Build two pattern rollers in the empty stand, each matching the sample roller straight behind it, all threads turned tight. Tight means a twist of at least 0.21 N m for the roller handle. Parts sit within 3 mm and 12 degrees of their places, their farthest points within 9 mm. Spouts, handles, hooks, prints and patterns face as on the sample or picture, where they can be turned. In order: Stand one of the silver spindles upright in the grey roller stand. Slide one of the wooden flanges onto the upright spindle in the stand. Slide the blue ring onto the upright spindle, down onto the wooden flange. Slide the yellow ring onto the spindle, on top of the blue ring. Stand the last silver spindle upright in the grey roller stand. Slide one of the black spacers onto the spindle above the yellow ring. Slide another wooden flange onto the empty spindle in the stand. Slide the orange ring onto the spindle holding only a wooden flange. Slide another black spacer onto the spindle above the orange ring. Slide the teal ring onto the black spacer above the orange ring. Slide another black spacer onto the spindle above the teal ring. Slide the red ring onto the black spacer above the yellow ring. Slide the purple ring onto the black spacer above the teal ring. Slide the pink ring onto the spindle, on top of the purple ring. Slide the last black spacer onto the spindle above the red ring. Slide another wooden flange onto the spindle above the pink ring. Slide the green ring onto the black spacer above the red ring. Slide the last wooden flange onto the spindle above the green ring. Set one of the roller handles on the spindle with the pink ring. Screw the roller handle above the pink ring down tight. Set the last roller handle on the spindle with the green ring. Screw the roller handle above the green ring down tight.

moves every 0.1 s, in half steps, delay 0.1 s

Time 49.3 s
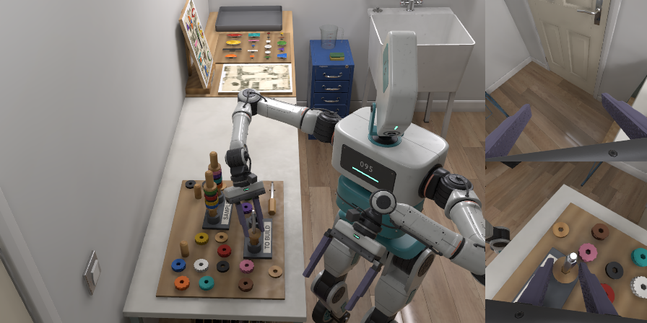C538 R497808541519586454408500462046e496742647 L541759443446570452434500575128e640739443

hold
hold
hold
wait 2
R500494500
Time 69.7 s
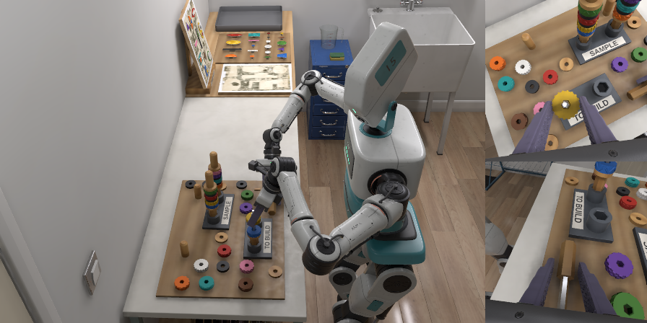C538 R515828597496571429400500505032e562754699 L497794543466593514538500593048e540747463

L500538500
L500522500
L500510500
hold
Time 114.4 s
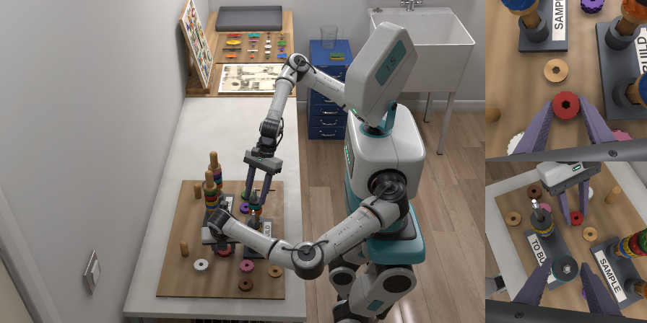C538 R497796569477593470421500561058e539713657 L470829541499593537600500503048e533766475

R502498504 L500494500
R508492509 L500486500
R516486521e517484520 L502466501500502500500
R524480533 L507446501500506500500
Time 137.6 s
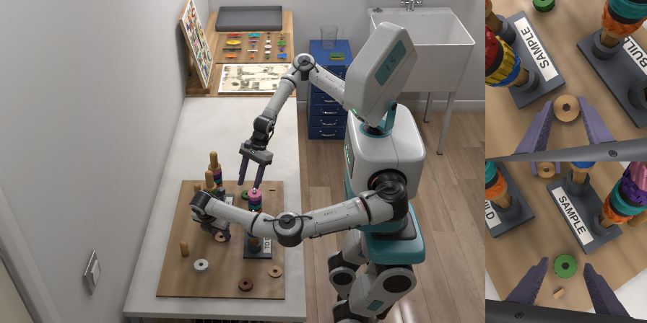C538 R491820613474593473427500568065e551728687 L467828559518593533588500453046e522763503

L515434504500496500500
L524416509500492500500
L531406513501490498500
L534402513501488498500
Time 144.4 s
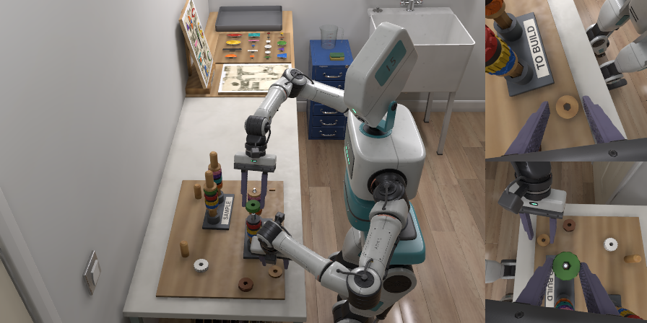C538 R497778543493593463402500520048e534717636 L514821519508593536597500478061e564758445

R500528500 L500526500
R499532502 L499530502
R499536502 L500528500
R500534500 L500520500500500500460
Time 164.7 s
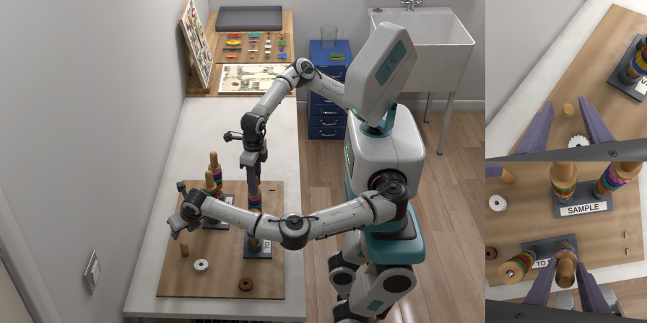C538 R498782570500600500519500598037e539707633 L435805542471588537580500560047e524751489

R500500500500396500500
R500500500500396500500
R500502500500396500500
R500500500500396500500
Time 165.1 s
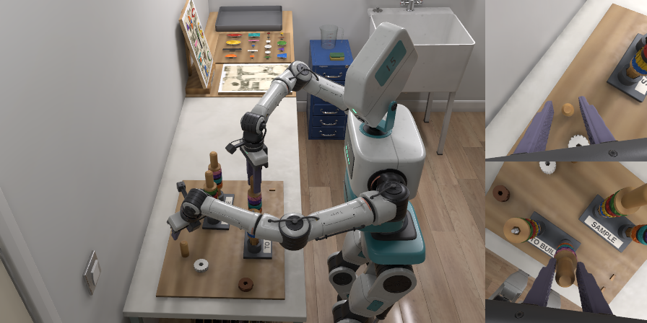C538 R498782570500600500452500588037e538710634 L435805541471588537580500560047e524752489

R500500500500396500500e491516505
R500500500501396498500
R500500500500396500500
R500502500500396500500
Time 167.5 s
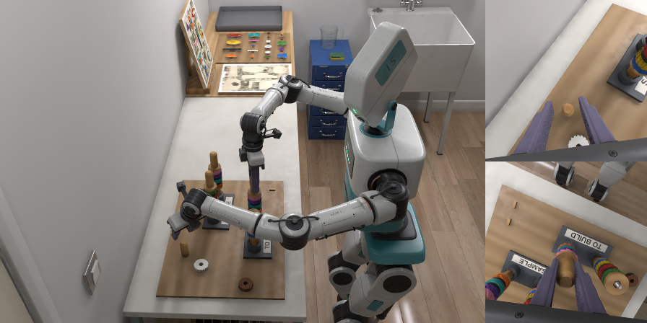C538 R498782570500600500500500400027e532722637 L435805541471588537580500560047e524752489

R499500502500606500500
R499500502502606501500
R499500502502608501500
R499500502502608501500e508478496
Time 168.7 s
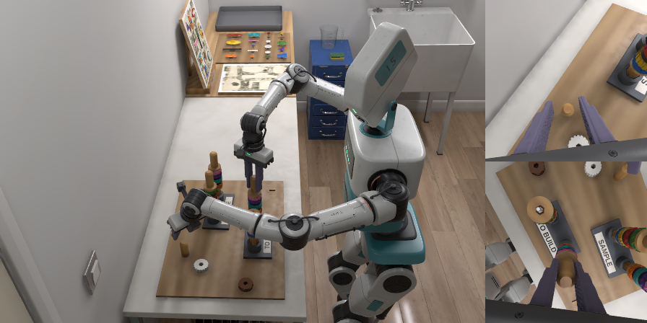C538 R498782570500600499426500568027e536712635 L435805541471588537580500560047e524752489

R500500500503606500500e514474486
R502500501503606500500
R502500501503606500500
R502500501503606500500
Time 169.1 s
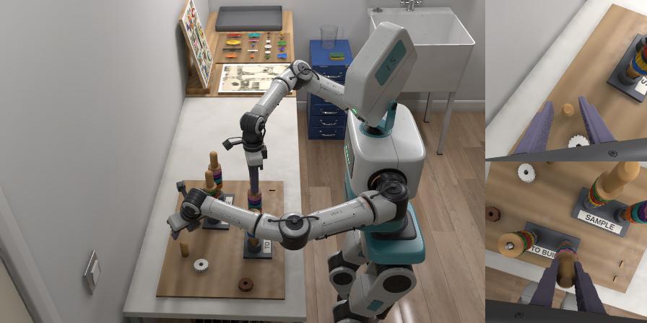C538 R498782570500600499498501600027e539708633 L435805541471588537580500560047e524751489

R502500501501606498500
R502500501500606500500
R500500500501606498500e519476477
R500500500501608498500
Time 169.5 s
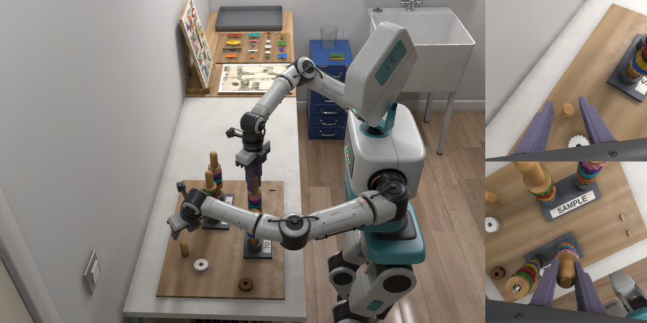C538 R498782570500600499577501564027e543702630 L435805542471588537580500560047e524751489

R500500500501608498500
R500500500500606500500
R500500500500606500500
R500500500500598500500
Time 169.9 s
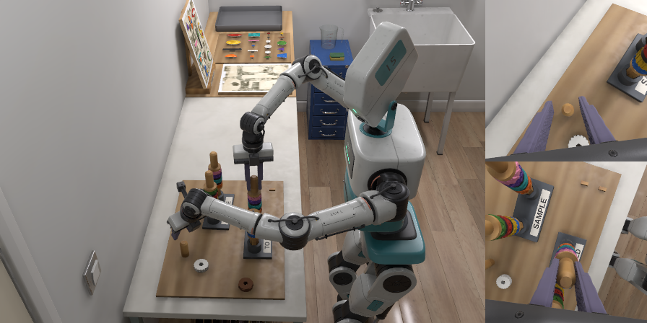C538 R498782570500600499599500488027e547697625 L435805542471588537580500560047e524751489

R500500500500562500500
hold
hold
hold
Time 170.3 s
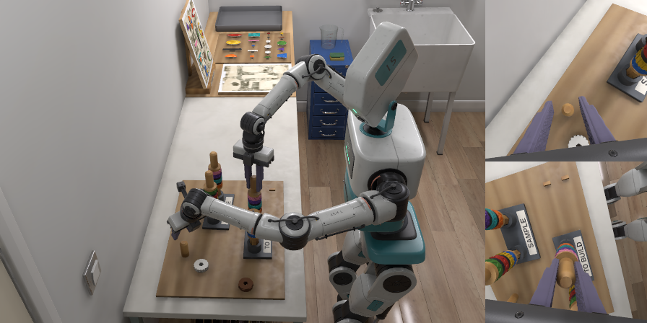C538 R498782570500600500588500452027e549696623 L435805542471588537580500560047e524751489

R500500500500500500510
hold
hold
hold
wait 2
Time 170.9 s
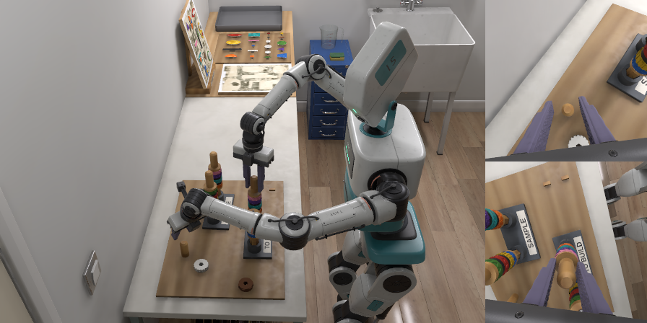C538 R498782570500600500588500452037e549696623 L435805542471588537580500560047e524751489

R500500500500476500500
R500500500500432500500
R500500500500400500500
R500500500500392500500
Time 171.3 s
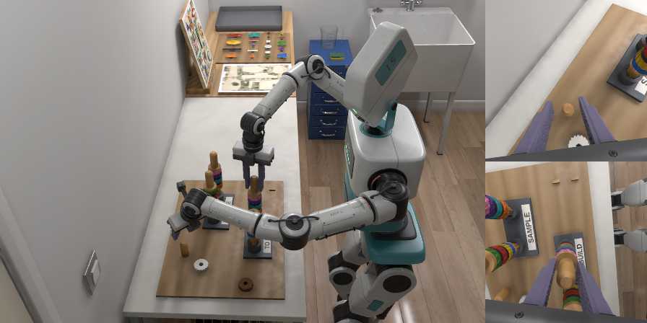C538 R498782570500600500597500474037e547697625 L435805541471588537580500560047e524751489

R500500500500392500500
R500500500500392500500
R499500502500390500500
R500502500500390500500e487518513
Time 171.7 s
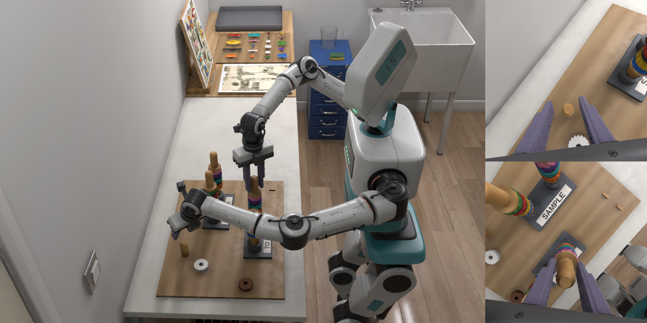C538 R498782570500600500579500562037e542704631 L435805542471588537580500560047e524751489

R500502500500392500500
R500500500500392500500
R500500500500392500500
R500500500499392502500
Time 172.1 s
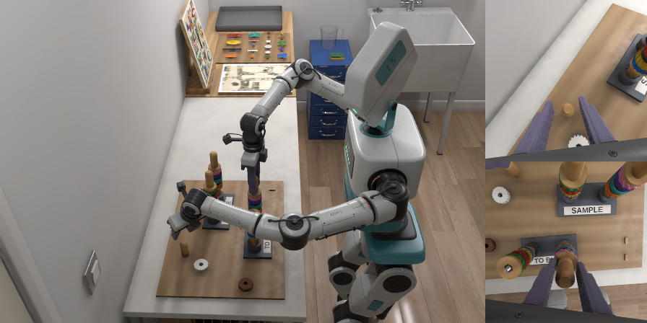C538 R498782570500600500518500598037e539707632 L435805541471588537580500560047e524751489

R500500500500390500500
R500500500500390500500
R500500500500392500500e492516506
R500500500500392500500
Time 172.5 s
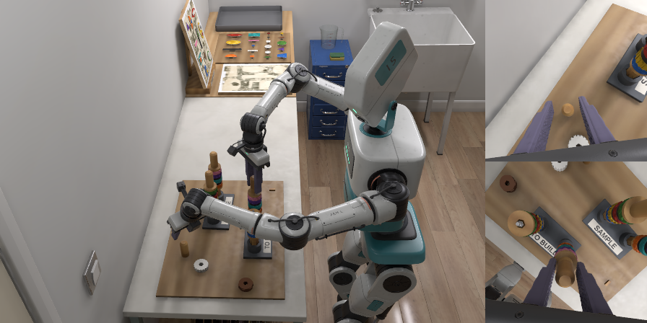C538 R498782570500600500432500574037e536713635 L435805541471588537580500560047e524751489

R500500500500390500500
R500500500500390500500
R500502500500392500500
R500502500500392500500
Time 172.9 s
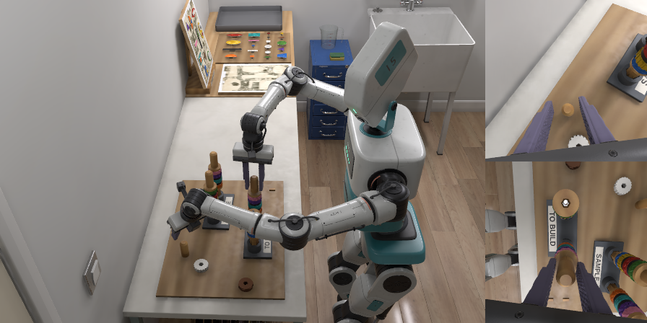C538 R498782570500600500401500510037e534716636 L435805542471588537580500560047e524751489

R500500500501390498500e496512502
R500500500501390498500
R501500498500392500500
R500500500500392500500
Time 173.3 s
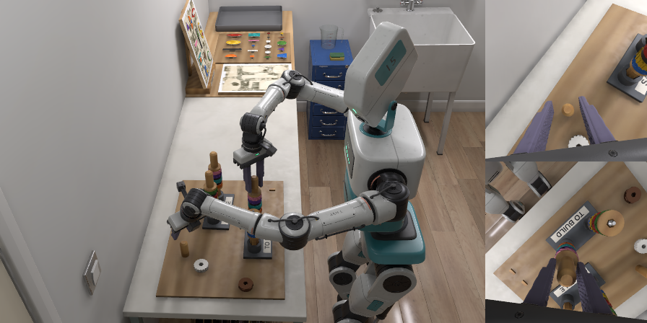C538 R498782570500600500425500434037e533719637 L435805542471588537580500560047e524751489

R500500500500390500500
R500500500500390500500
R500500500500392500500
R500500500500392500500
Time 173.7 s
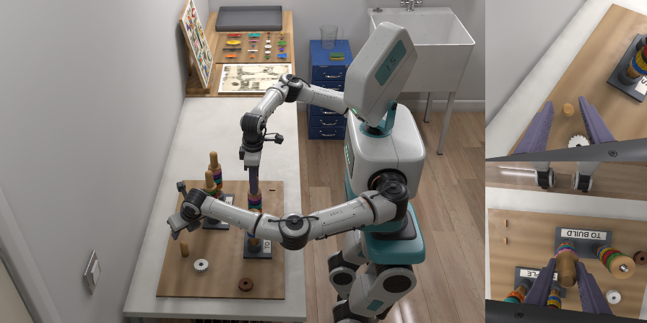C538 R498782570500600500498500400037e531723637 L435805542471588537580500560047e524751489

R500502500500412500463e498504499
R500500500500450500500
hold
R500500500500504500500
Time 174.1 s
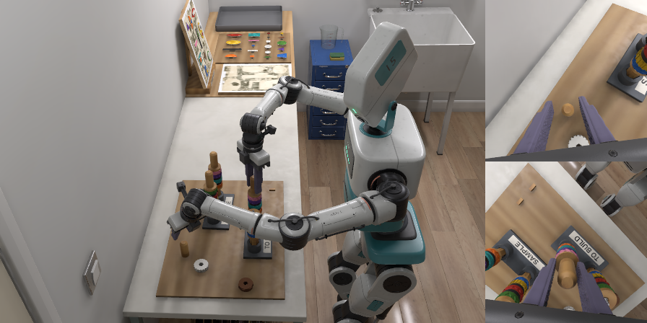C538 R498782570500600500557500418037e531725637 L435805542471588537580500560047e524751489

R500500500500518500500
R500500500500532500500
R500500500500554500500
R500500500500582500500
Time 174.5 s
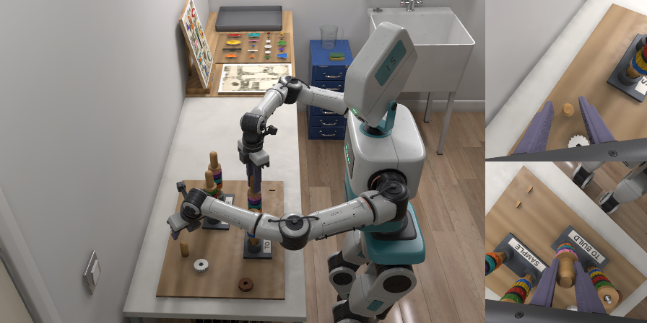C538 R498782570500600500546500411027e531725637 L435805542471588537580500560047e524751489

R500500500500600500500
R500500500500606500500
R499500502500606500500
R499500502500606500500e507480498
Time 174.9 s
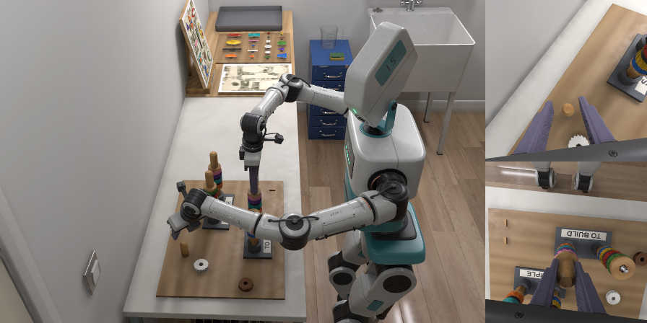C538 R498782570500600500478500402027e532723637 L435805542471588537580500560047e524751489

R499500502500608500500
R500500500502608501500
R500500500502606501500
R499500502502606501500
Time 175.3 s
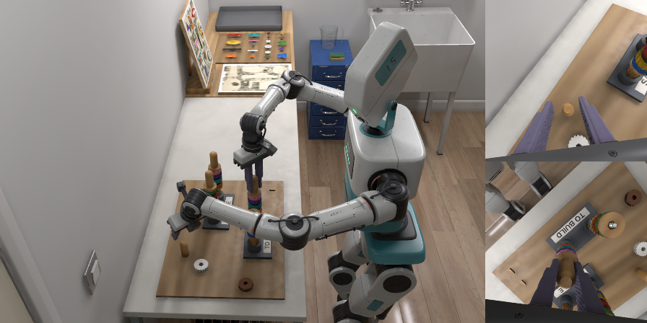C538 R498782570500600500414500448027e533719637 L435805541471588537580500560047e524751489

R499500502500606500500
R499500502502606501500e511478493
R500500500502606501500
R500500500503608500500
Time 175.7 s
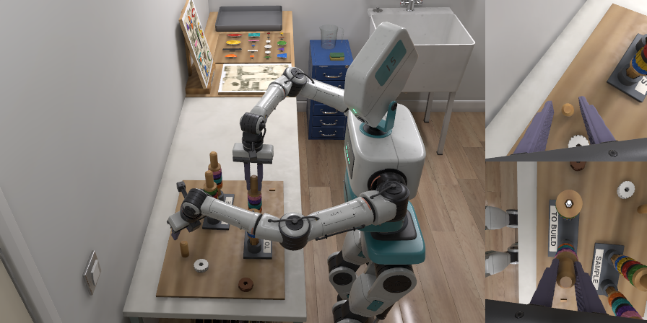C538 R498782570500600499406500535027e535714636 L435805542471588537580500560047e524752489

R499500502503608500500
R500500503502606501500
R500500503502606501500e513474490
R500500503500606500500
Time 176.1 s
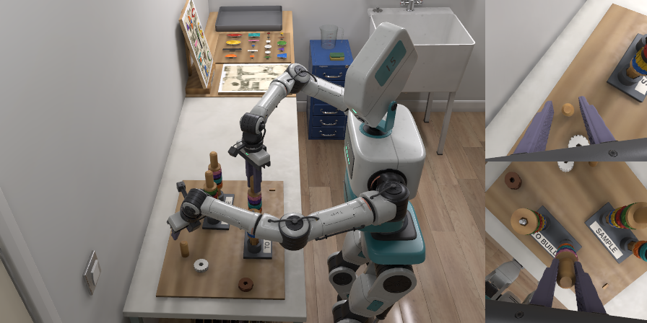C538 R498782570500600499451500587027e537712635 L435805541471588537580500560047e524752489

R500500500503606500500
R500500500503606500500
R500500500503606500500
R502500501500608500500e517474483
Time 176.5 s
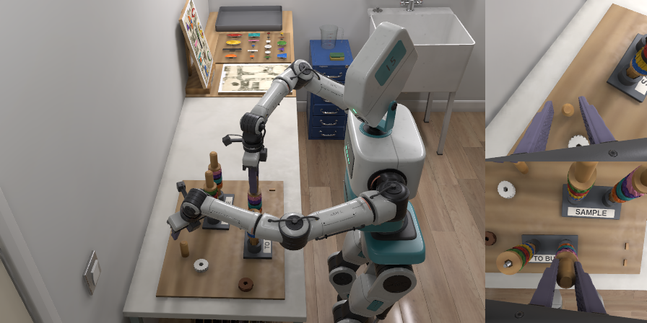C538 R498782570500600500529500596027e540707633 L435805541471588537580500560047e524751489

R502500501500608500500
R500500500503606500500
R500500500501606498500
R500500500500606500500
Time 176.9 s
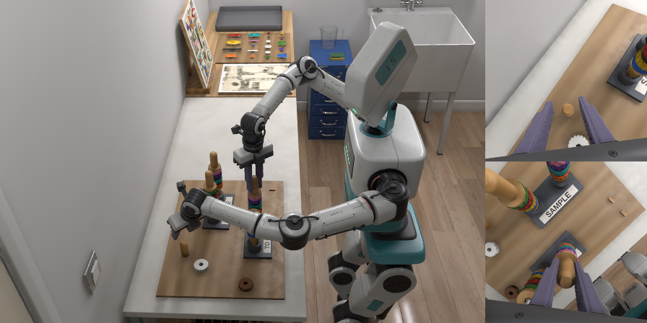C538 R498783570500600500593500536027e544701628 L435805542471588537580500560047e524751489

R502500501500606500500
R500500500501606498500
R500500500501582498500
R500500500502540501500
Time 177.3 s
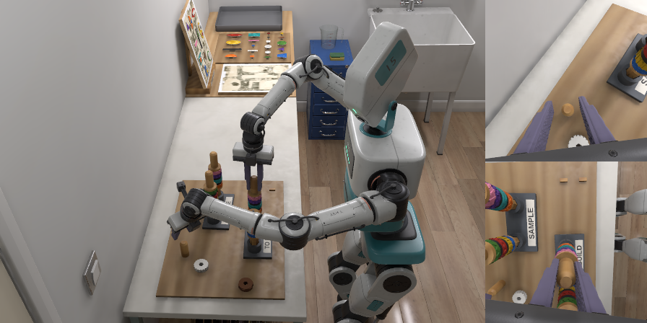C538 R498783570500600500591500459027e548697624 L435805542471588537580500560047e524751489

hold
R499500502500500500500
hold
R500500500500500500510
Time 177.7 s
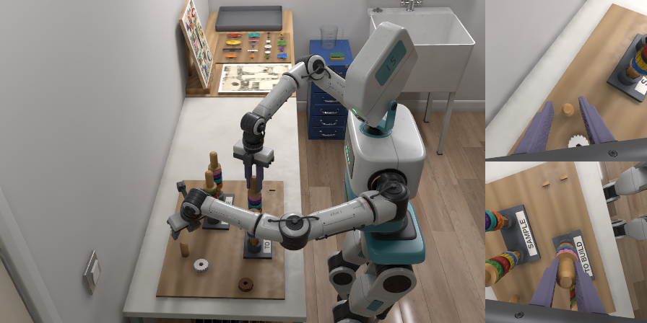C538 R498783570500600500587500451027e548697624 L435805542471588537580500560047e524751489

R500500500
hold
hold
hold
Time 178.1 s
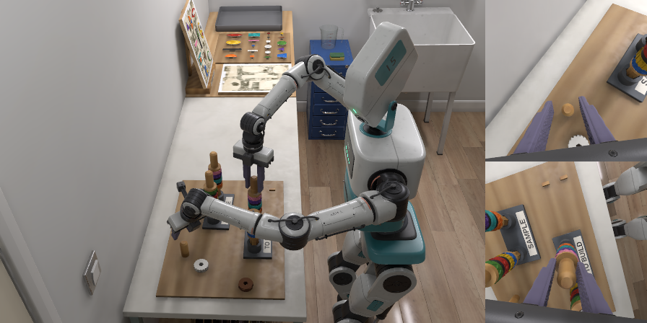C538 R498783570500600500587500451037e548697624 L435805542471588537580500560047e524751489

hold
R500500500500474500500
R500500500500430500500
R500500500500402500500
R500500500500392500500e484516516
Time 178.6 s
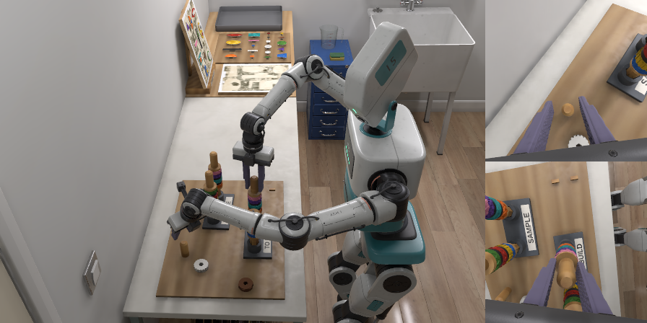C538 R498783570500600500596500473037e547698626 L435805541471588537580500560047e524751489

R500500500500390500500
R500500500500390500500
R499500502500390500500
R500500500500390500500
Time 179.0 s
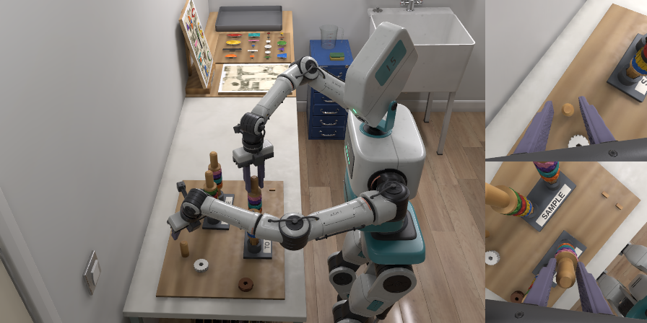C538 R498782570500600500585500552037e543702629 L435805541471588537580500560047e524751489

R500500500500392500500
R500500500499392502500
R500500500500390500500
R500500500500390500500
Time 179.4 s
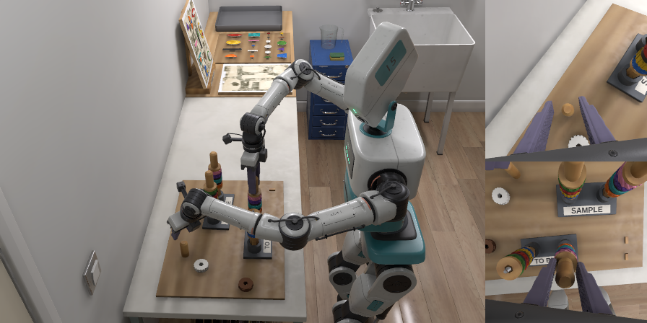C538 R498782570500600500519500598037e539707633 L435805541471588537580500560047e524751489

R500502500500390500500e491516508
R500502500500390500500
R501500498500390500500
R500500500500392500500
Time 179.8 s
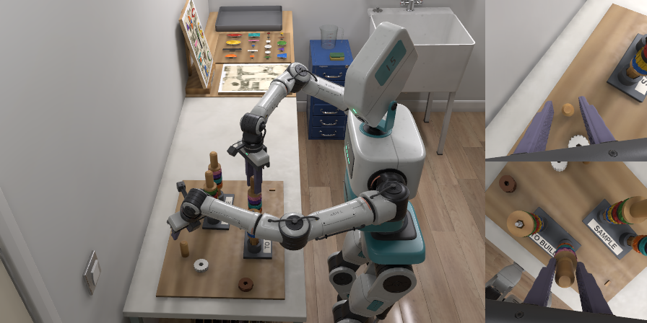C538 R498783570500600500432500573037e536713635 L435805542471588537580500560047e524751489

R500500500500392500500
R500500500500390500500
R500500500500390500500
R500500500500390500500e495514503
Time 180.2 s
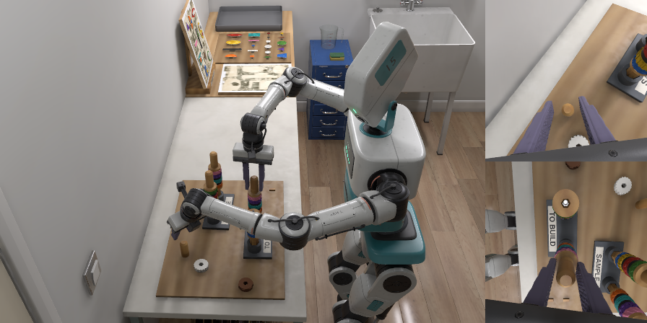C538 R498783570500600500400500500037e534718637 L435805542471588537580500560047e524751489

R500500500500390500500
R500500500500390500500
R500500500501390498500
R500502500501390498500
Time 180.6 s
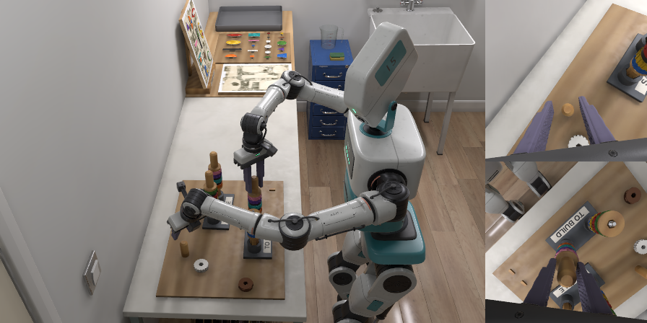C538 R498782570500600500425499433037e533720637 L435805542471588537580500560047e524752489

R500502500500390500500
R500500500500390500500e497508503
R500500500500390500500
R501500498500390500500
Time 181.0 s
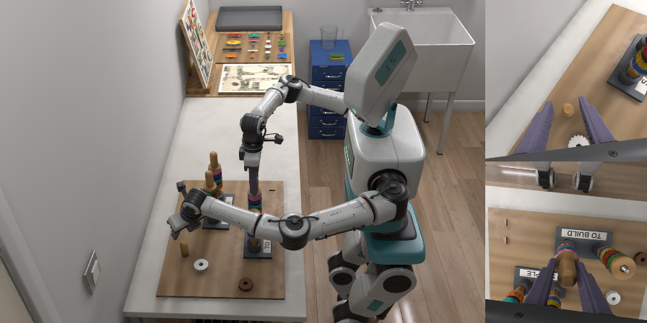C538 R498783570500600500509500400037e531724637 L435805542471588537580500560047e524751489

R500500500500412500463
R499500502500452500500
hold
R500500500500502500500
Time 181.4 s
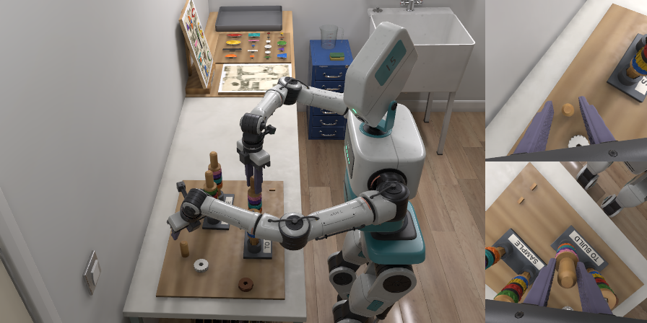C538 R498783570500600500558500419037e531726637 L435805542471588537580500560047e524751489

R500500500500518500500
R500500500500532500500
R500500500502554501500
R500500500502582501500
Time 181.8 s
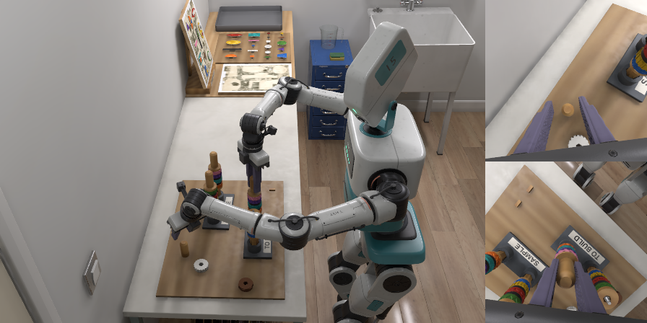C538 R498783570500600500543500410027e531725637 L435805542471588537580500560047e524751489

R500500500500600500500
R499500502500606500500e507480501
R499500502500606500500
R500500500502606501500
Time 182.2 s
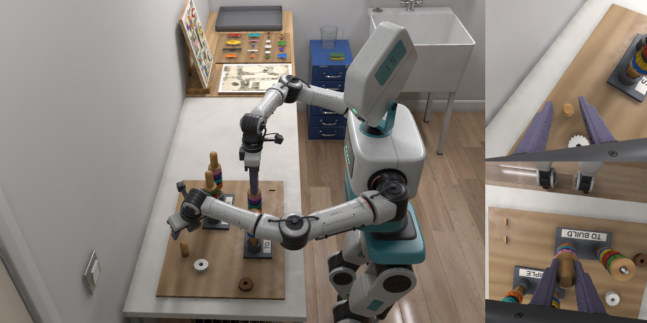C538 R498783570500600500480500402027e532723637 L435805542471588537580500560047e524751489

R500500500502608501500
R499500502502608501500
R499500502502606501500
R499500502502606501500
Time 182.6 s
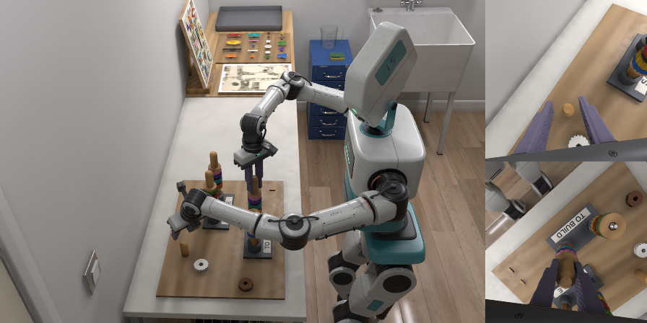C538 R498783570500600500410500455027e533719637 L435805541471588537580500560047e524751489

R499500502502606501500e511476493
R499500502502606501500
R499500502502606501500
R499500502502606501500
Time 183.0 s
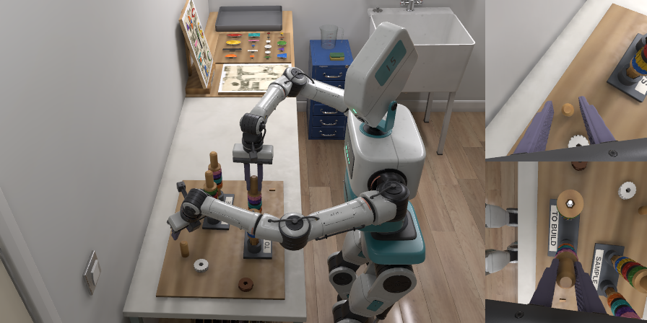C538 R498783570500600500403500524027e535716636 L435805541471588537580500560047e524752489

R500500500502608501500
R502500501502608501500
R502500501502606501500e513474490
R499500502500606500500
